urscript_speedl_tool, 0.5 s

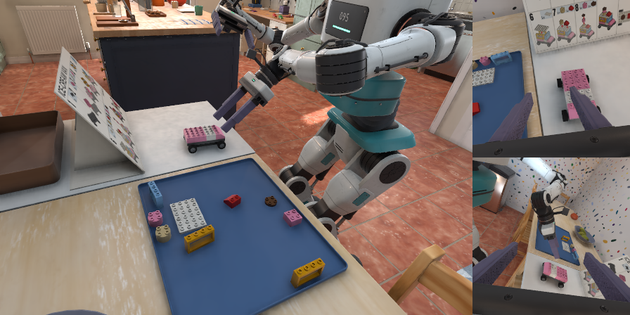R 8 200 1038, 17 31 -94, -87 -40 -29, 128. L -25 378 738, -69 69 -24, -34 -1 94, 72. Camera 1233, 3 57 82, 100 -5 0

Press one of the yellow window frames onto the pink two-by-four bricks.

speedl(in_tool([0.000, 0.000, 0.000, 0.00, 0.00, 0.00]), a=5) # right
rq_move(0) # right
speedl(in_tool([0.006, -0.235, 0.028, 0.04, -0.01, -0.04]), a=5) # left
rq_move(203) # left
